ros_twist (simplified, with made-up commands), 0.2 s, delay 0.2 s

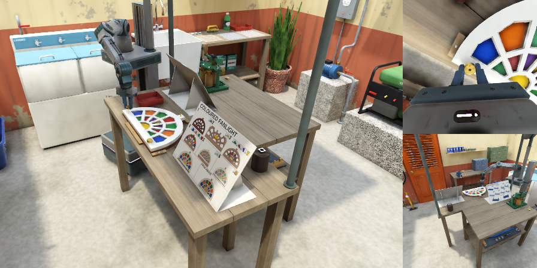R 431 575 76, 1 -1 -100, -36 93 -1, 25. Base. Camera 1293 1935 870, -63 -57 -53, -68 73 3

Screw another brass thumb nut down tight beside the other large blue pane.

twist: {linear: {x: 0.020, y: 0.013, z: -0.004}, angular: {x: 0.00, y: 0.00, z: 0.00}}
gripper: {position: 0.016}
cmd_vel: {linear: {x: 0.000, y: 0.000}, angular: {z: 0.00}}
